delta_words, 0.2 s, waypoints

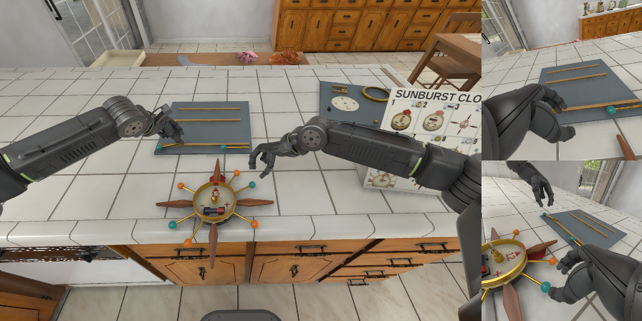R 51 471 368, -35 87 -35, -55 11 82, 31, tips 13 17 104, 19 61 105, 5 61 105, -8 34 55, -18 33 50. L -189 429 466, 48 87 6, 31 -10 -95, 32, tips 13 -17 105, 20 -61 105, 5 -62 105, -8 -34 55, -18 -33 50. Base. Head -1 49. Camera 544, 0 76 65, 100 0 0

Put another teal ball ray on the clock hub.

R right 15 up 6 open 1t500499500i500500500m500499500r500500500l500500499 L right 13 down 3 away 7 tipaway 1 cw 3 tipleft 3 open 2t499501500i500498500m500500500r500500500l500500500 B500500500
